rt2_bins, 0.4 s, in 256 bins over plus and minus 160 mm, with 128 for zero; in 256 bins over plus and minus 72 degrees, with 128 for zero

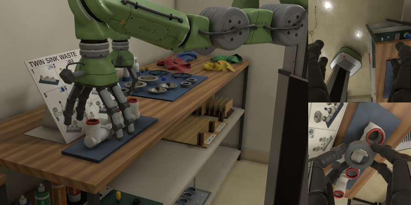R 524 -227 140, -1 0 -100, -97 24 1, 39, tips 19 -28 146, 18 27 146, -18 27 146, -18 -27 146. L 679 269 212, 0 0 -100, 62 -78 0, 126, tips 18 74 147, 18 -74 147, -18 -74 147, -18 74 147. Base. Camera 774 990 492, -28 -91 -31, -96 29 0

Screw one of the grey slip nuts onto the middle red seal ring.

0 157 177 124 128 128 145 206 128 128 128 128 128 128 128 128 128 128 128 128 128 128 128 128 128 128 0 128 128 128 128 128 128 128 128 128 128 128 128 128 128 128
